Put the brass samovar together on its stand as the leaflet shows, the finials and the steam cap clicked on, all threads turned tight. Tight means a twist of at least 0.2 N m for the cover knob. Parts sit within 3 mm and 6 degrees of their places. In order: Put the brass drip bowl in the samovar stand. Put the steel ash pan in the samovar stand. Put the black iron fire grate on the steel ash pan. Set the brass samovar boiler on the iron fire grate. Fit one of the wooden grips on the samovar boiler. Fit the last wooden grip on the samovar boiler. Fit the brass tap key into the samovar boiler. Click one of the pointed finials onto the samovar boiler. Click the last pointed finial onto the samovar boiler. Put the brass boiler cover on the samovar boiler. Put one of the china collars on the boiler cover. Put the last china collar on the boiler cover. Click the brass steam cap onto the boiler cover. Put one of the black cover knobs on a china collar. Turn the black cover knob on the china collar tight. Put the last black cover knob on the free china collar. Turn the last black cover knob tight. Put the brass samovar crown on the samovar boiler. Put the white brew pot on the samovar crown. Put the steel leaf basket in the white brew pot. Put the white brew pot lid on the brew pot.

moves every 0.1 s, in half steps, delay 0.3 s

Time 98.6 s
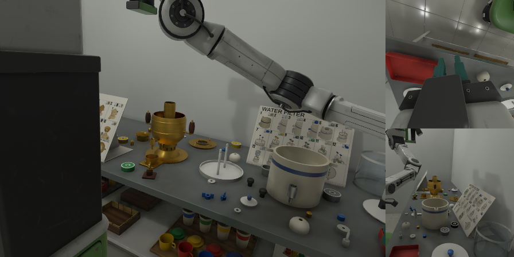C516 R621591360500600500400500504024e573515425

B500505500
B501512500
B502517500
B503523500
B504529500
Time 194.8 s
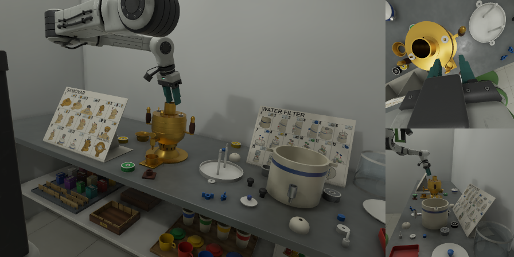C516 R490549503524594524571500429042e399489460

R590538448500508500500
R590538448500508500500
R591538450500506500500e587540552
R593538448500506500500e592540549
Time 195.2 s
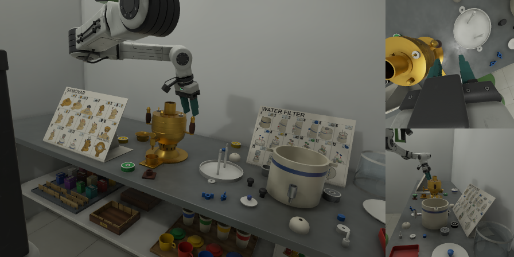C516 R507556494525594523568500426042e408496469

R590538448500506500500e596542541
R590536448500506500500
R591536450500506500500
R591536450500508500500
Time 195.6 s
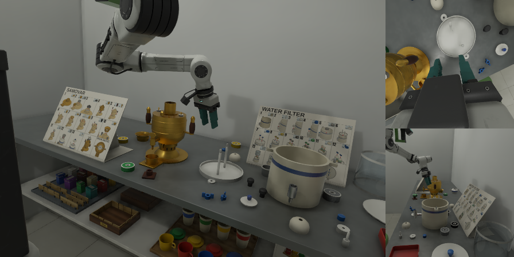C516 R527564483526594522564500423042e426505480

R590538451500508500500e602538510
R582538454502506499500e593532504
R571542459501504497500
R553558468499506498500
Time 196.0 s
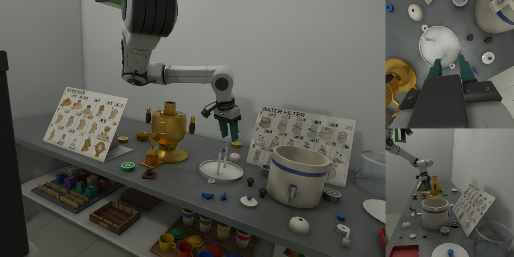C516 R546572472527594520560500420042e448515485

R540578477500506500500
R529590482500506500500e529536478
R524590486500506500500e521534478
R514574493e514528481
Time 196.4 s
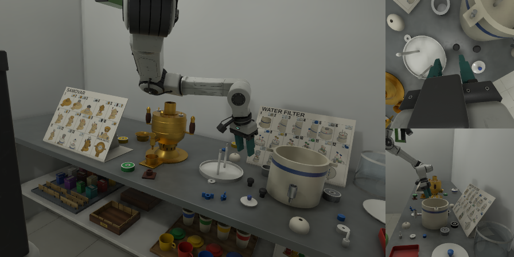C516 R560583465528594519557500418042e465522484

R507554495502504499500
R502526499
R499508498
hold
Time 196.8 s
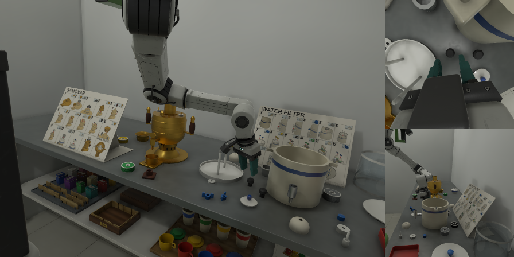C516 R564601462528594518554500416042e471530480

hold
R513506508497500499500
R525512515
R521524513
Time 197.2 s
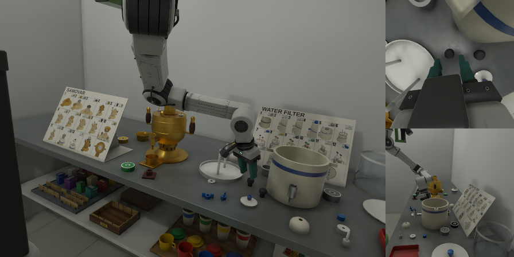C516 R564603462529594519553501415042e471531479

R509530506
R502528503
R501520502
R500512500
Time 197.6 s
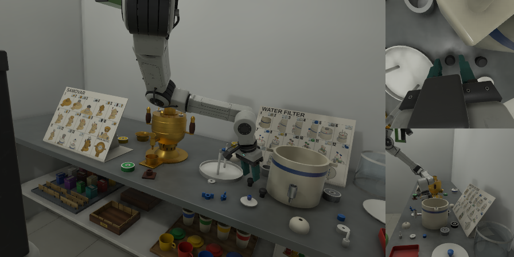C516 R568607464529594517553499415042e474532478

hold
hold
R500498500500500500460
R500498500500500500460
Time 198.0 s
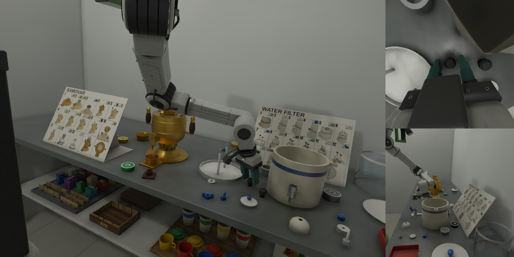C516 R568611464529594518553499415042e474534476

R500498500500500500460
hold
hold
R500500500500500500465
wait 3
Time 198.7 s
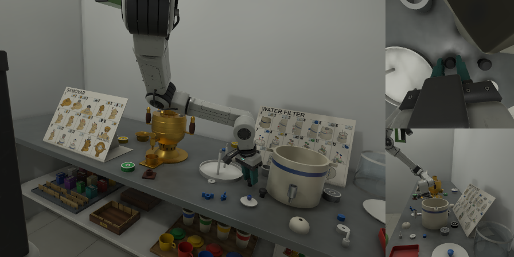C516 R568611464529594518553499415027e474534476

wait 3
R499482498
R498458501e499482516
R493432505500494500500e493472522
R488416508500488500500e490470521
R477410516500476500500e482474517
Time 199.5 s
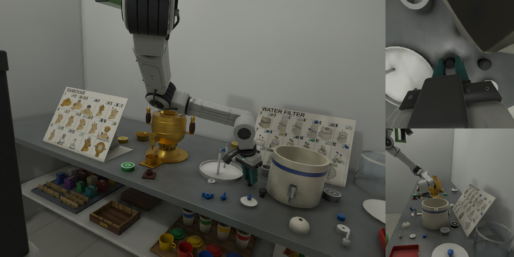C516 R568609464529594517553499415026e474533477

R469410526500466500500e479480515
R463412528500462500500e479482512
R459414528501462502500e482480512
R450422537501460502500e472482509
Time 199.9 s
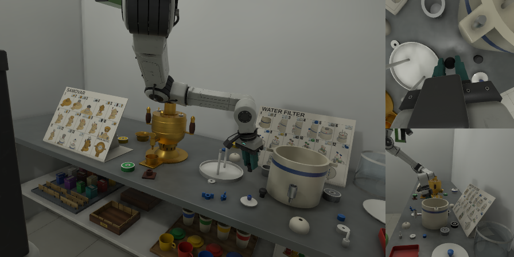C516 R564591467527594521564499423026e470526482

R442434542500460500500e461484507
R432448549500460500500e449484503
R427456552501462502500
R424458552501462502500
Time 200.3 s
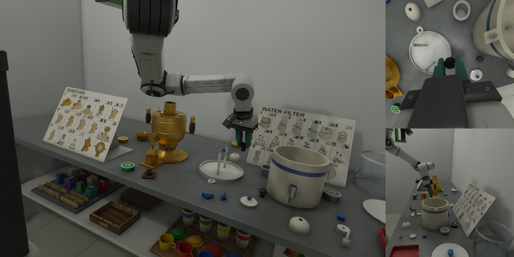C516 R555573474520594528583499444026e463523484

R422458553498462501500
R422458553500460500500e442466503
R424458552500460500500e443428520
R424458552501462502500e444416521
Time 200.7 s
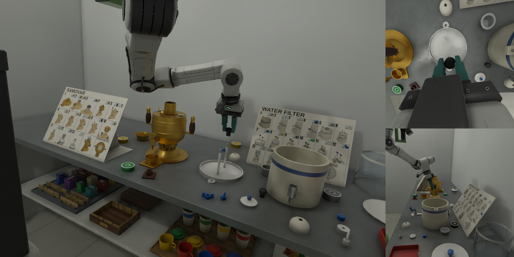C516 R539563485511594533595499469026e451520483

R422458553498462501500e446418513
R423458550498462501500e443434502
R423458550500462500500e447432497
R424460552500462500500e448442492
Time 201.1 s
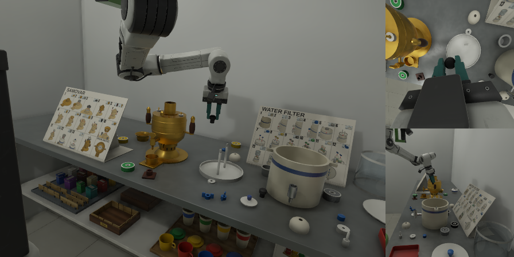C516 R525556495502594534600500494026e441509485

R422462553500462500500e451456485
R421464551500462500500e453446484
R421464551501462502500e457454483
R421464551501460502500e465482480
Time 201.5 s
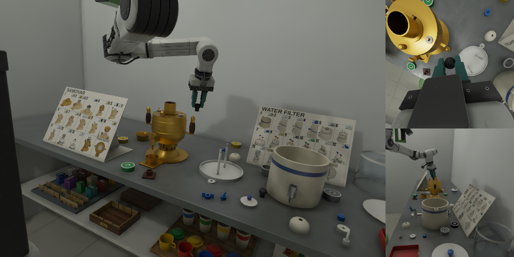C516 R508547506493594533597500522026e430495485

R421470551500460500500e469492480
R420480553500462500500e469490480
R420488553501462502500e473492482
R420498553501462502500e480496485
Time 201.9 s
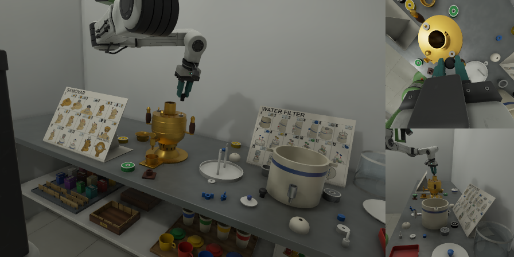C516 R491539517483594530587500549026e420487481

R425510549500464500500e483504485
R443532534500466500500e492510491
R466550518501468502500e502514499
R486552507501474502500e511518505
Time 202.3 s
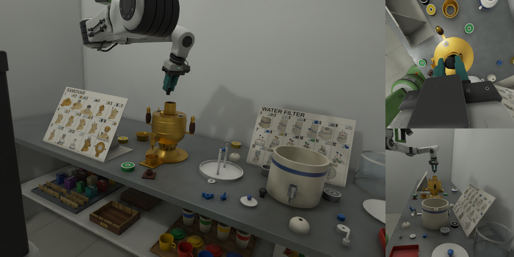C516 R472537529475594523567500574026e414486476

R497546502500480500500
R501528497
hold
hold
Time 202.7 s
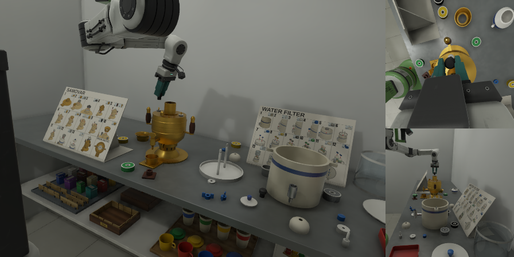C516 R465547533470594517549500587026e415490476

hold
R502506499502500499500
R500512500
R500516500
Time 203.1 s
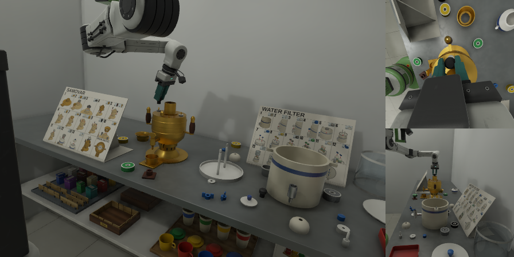C516 R465549533470594516547500588026e415491476

R500516500
R500512500
R500508500
R500508500
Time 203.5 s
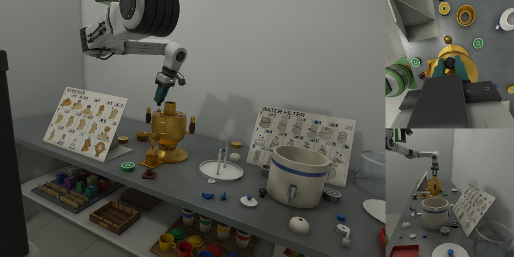C516 R466552533470594516547500588026e415493476

R500508500
R502508499
R500508500
R500506500
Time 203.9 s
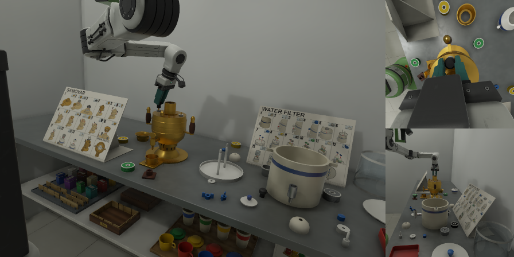C516 R466554533470594517547499588026e415494476

R500506500
hold
hold
R500504500500500500514
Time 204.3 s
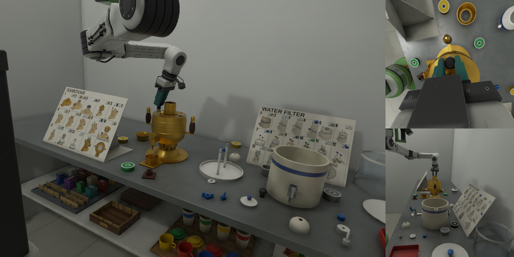C516 R466555533470594516547500588026e416495476

hold
hold
hold
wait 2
R500500500497500492500
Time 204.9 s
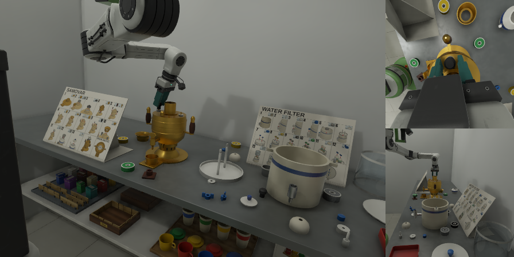C516 R466556533470594516547500588040e416495476

R502502499490500482500
R502502499486500476500e483512482
R502502499486500473500
R502502499486500473500
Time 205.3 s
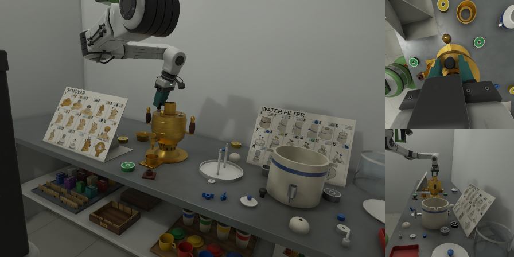C516 R466556533474595515547499588040e415496475

R502502499485500471500
R502502499488500479500
R499500498493500490500
hold
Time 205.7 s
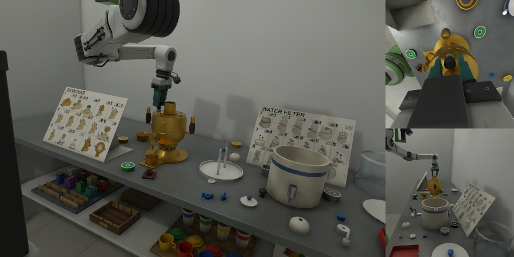C516 R466557533493600504547500588040e413499472

hold
R500500500500500500460
hold
hold
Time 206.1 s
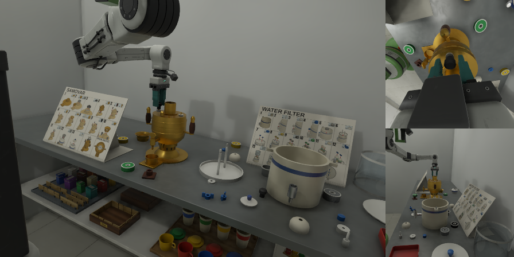C516 R466557533500600500547500588040e412502470

hold
hold
hold
hold
hold
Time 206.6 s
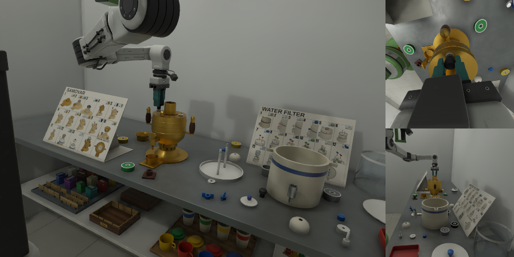C516 R466557533500600500547500588026e412502470

R502502499
R502504499
R502506499
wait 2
R500506500500546500500
R500506500500590500500e495482503
R501506497500610500500
R501506497501612502500
R501506497500614500500e497482502
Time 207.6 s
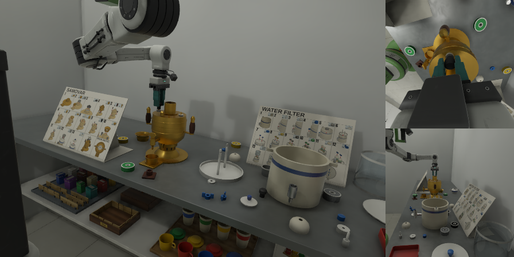C516 R466557533500600500565500576026e412500471

R499506498500614500500
R499506498500614500500
R499506498500612500500e498486504
R499506498500612500500
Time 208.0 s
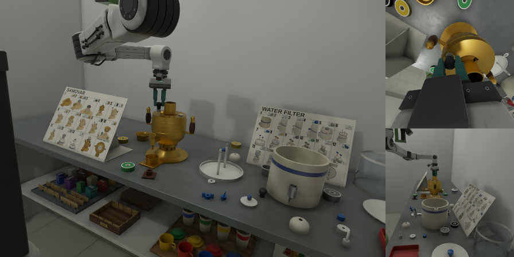C516 R466557533500600500599500515026e411497471

R499506498500614500500
R499506498501614502500e499486503
R499506498501612502500
R497506499500612500500
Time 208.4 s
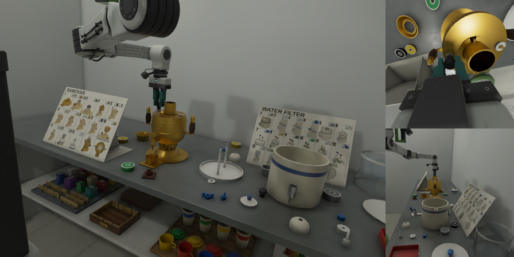C516 R466557533500600500578500438026e411494472

R497506499500614500500e499488503
R497506499501614502500
R497506499501612502500
R498506501501614502500e498488501
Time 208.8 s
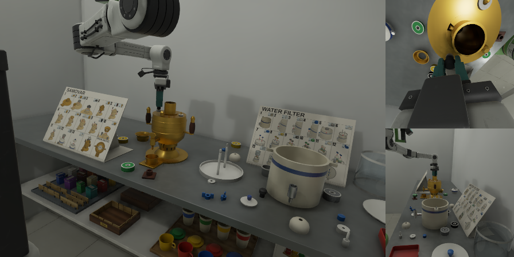C516 R466557533501600500508500400026e410491472

R498506501501614502500
R498504501501614502500
R498504501500616500500
R498502501500616500500
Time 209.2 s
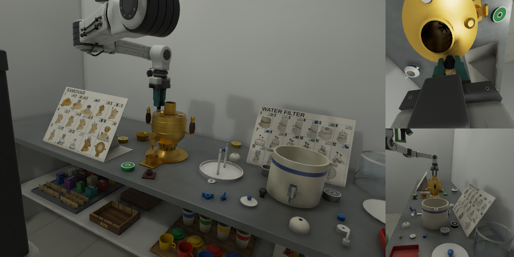C516 R466557532500600500432500427026e410488473

R498502501500608500500
R498502501502568499500
R498502501502526499500
hold
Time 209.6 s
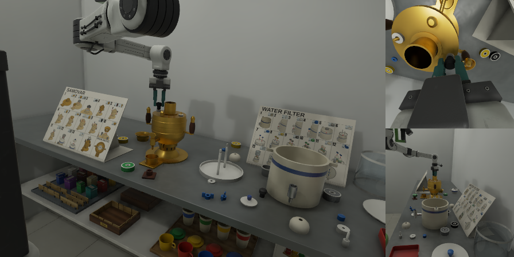C516 R466557532500600500400500502026e410488473

hold
R501502502500500500510
R501502502500500500506
hold
